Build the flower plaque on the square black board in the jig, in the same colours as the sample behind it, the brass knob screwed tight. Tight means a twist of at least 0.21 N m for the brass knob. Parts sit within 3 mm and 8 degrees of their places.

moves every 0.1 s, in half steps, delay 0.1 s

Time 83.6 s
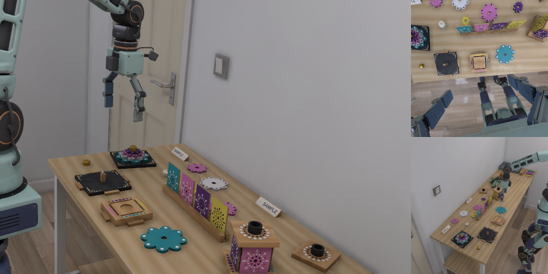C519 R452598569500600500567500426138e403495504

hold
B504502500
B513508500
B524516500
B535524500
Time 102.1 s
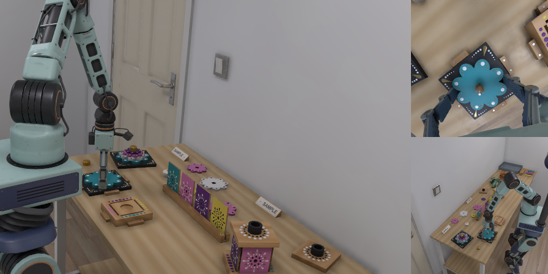C519 R431673621501600501518500402119e404523597

R500500500500500500517
hold
hold
hold
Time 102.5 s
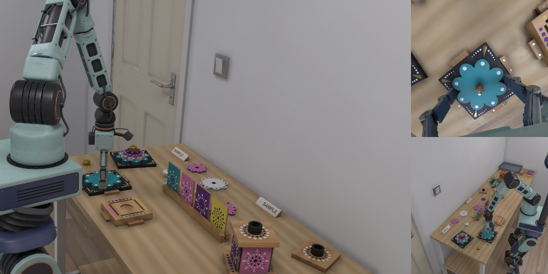C519 R431673621501600501518500402132e404523597

hold
hold
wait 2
R500480500502500501500
R502452501503500502481
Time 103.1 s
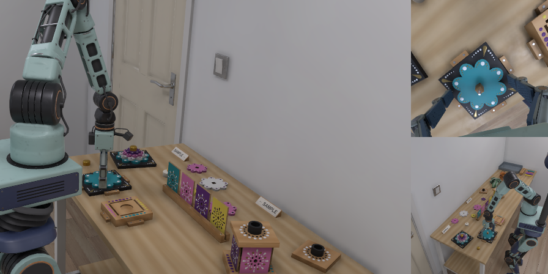C519 R431672621501600501518501402136e404521596

R509418501502498501500
R524396503500494500500
R550396508498490499500
R576406515498488499500
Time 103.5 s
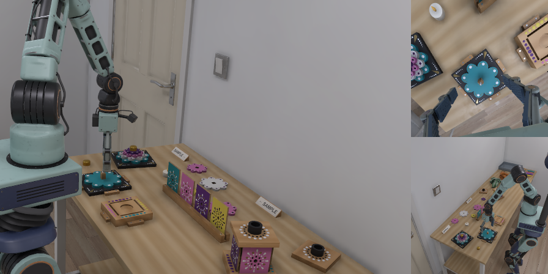C519 R436652622500600503522503402117e401510583

R600432521498488499500
R618460523498488499500e544514521
R629482525498488499500
R628494526498486499500
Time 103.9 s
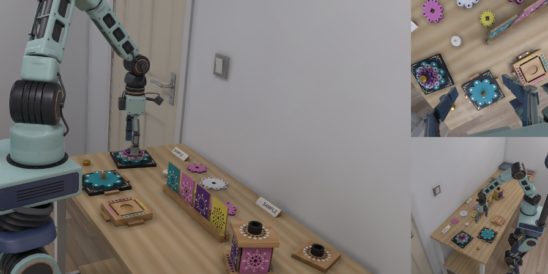C519 R460641627500600502531501405117e410512585

R626500525498486499500
R626500525500486500500
R626500525500486500500
R627502524501486498500
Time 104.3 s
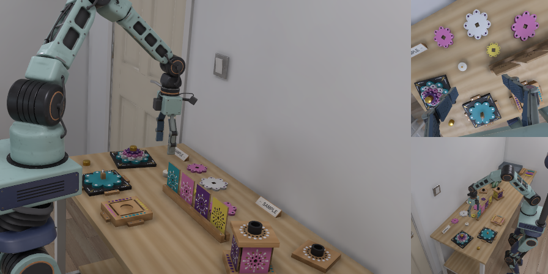C519 R488641632499600500541500409117e427522593

R626508525501486498500
R624516524501488498500
R615538523501488498500e583588519
R602564522501488498500
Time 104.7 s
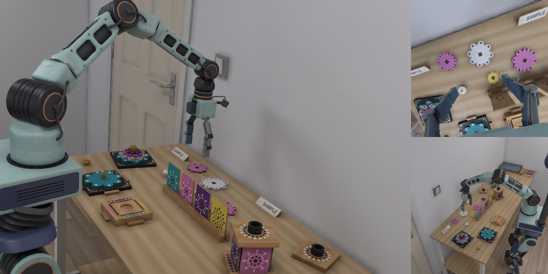C519 R515645638499600499550499414117e446539598

R575588517502490497500
R547600511502492497500
R522584507
R508560505
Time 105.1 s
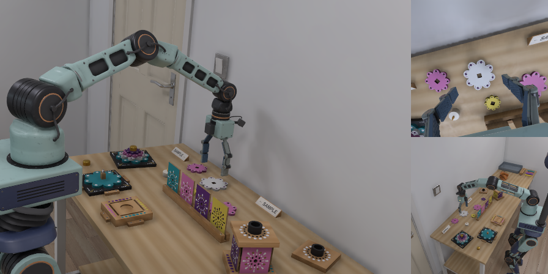C519 R527665640500600498555499417117e458558600

R501530503
R499510502501498498500
hold
hold
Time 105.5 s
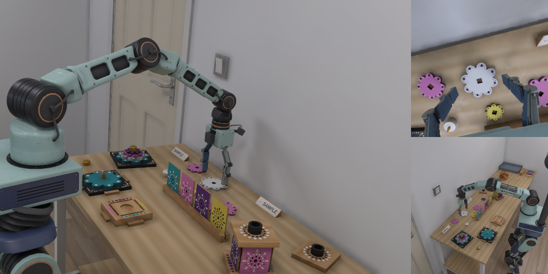C519 R527669640501600499556499417117e459560600

R502514501
R502528501503502499500
R502532501
R501524498
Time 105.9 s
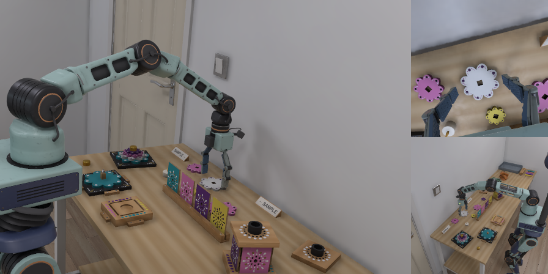C519 R527673640501600500556500417117e459563600

R500512500
R500504500
hold
R500500500500500500466
hold
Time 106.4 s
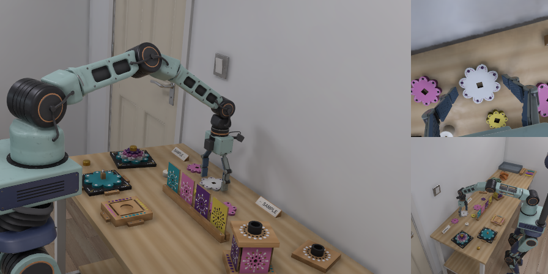C519 R527675640501600500556500417117e460564600

hold
hold
hold
hold
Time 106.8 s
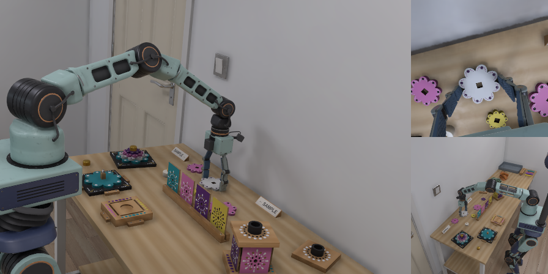C519 R527675640501600500556500417098e460564600

hold
hold
R498480499
R494454501
R481426504
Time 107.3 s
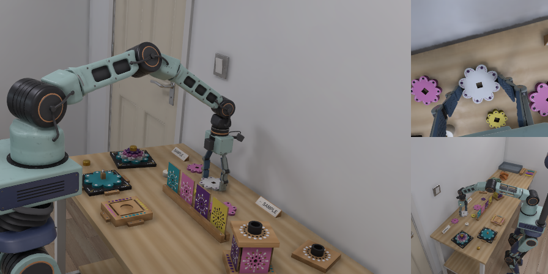C519 R527672640501600500556500417098e459560600

R461412509e455430504
R435414513498500499500
R409432516
R393456520
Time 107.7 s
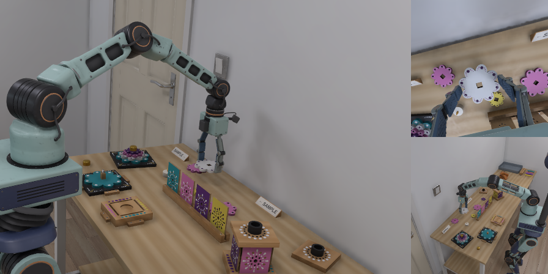C519 R516654642502600501555500417098e445543601

R387474521
R383486516
R381490508
R382492496499502502500e423456491
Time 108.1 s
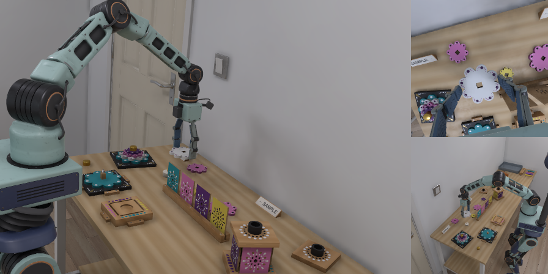C519 R491649646502600501555499417098e428531600

R381492486
R387492473
R389490463
R393492451
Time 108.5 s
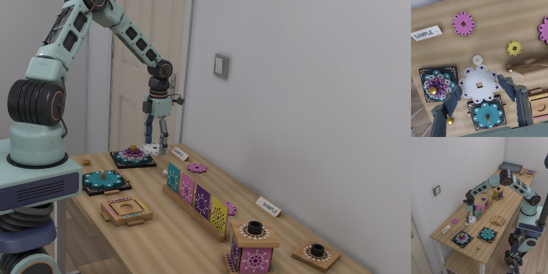C519 R466647642502600501554499416098e413520594

R396494444
R400502437e448460455
R403514436
R417538445499502502500
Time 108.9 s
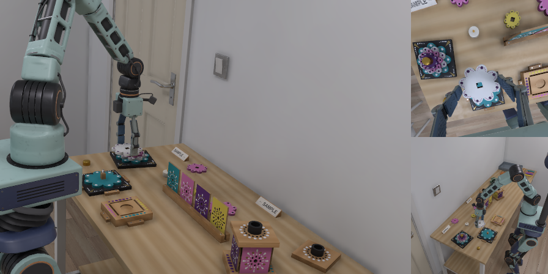C519 R443647629502600501554500416098e402511584

R432556457
R459558474
R483546489
R497526498
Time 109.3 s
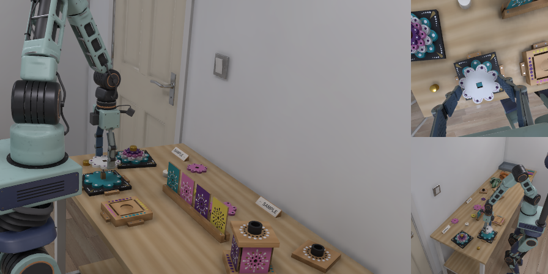C519 R431658621502600500554499416098e400513587

hold
hold
hold
hold
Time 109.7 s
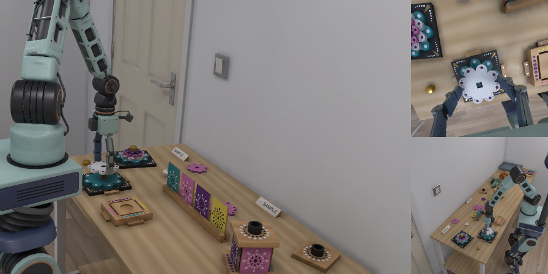C519 R431660621501600500554500416098e401514588

R500504500
R499508502
R501512503502500501500
R502512501
R500512500
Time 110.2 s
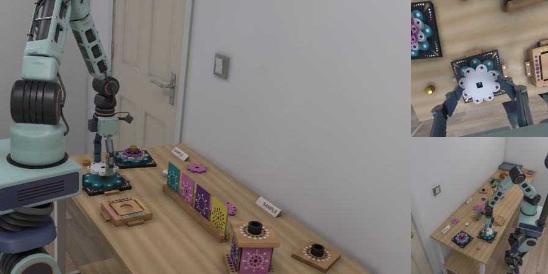C519 R431662621501600501554500416098e403515589

R500510500
R500510500
R500510500
R500512500
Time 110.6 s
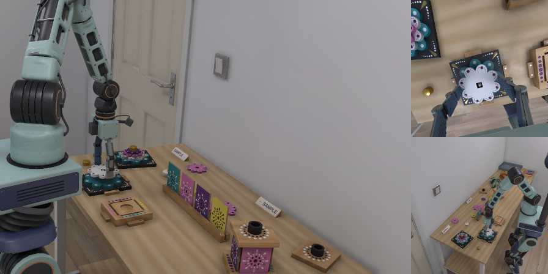C519 R431664621501600501554500416098e404516591

R499512502
R499510502
R499510502
R499512502
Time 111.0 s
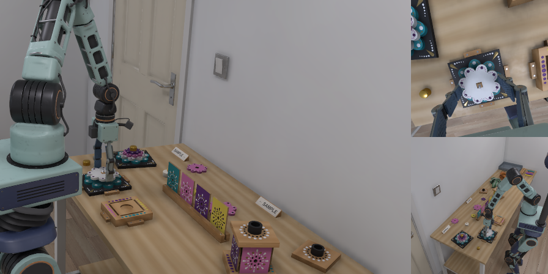C519 R431667621501600501554500416098e404518593

R499512502
R499512502
R499510502
R499506502
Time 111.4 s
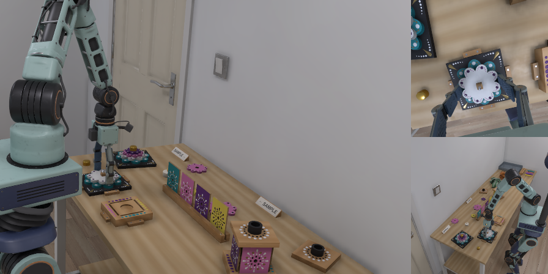C519 R431669621501600501554500416098e406519594

hold
hold
R500500500500500500500
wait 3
R500500500500500500517
hold
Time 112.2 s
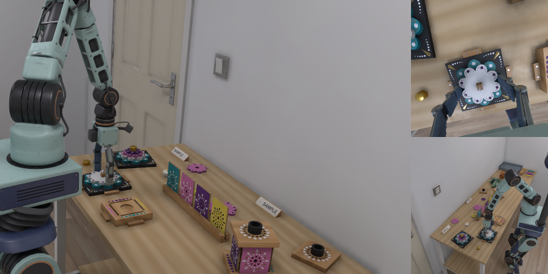C519 R431670621501600501554500416098e405519594

hold
hold
hold
hold
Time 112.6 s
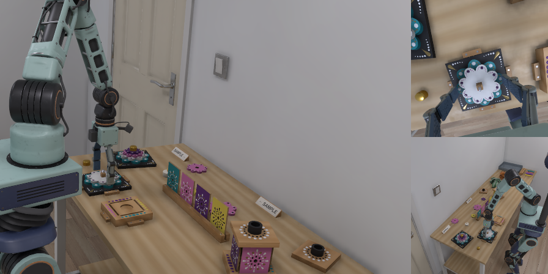C519 R431670621501600501554500416115e405519594

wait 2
R504480505
R514460516500500500480
R539450539501498498500
R565456562
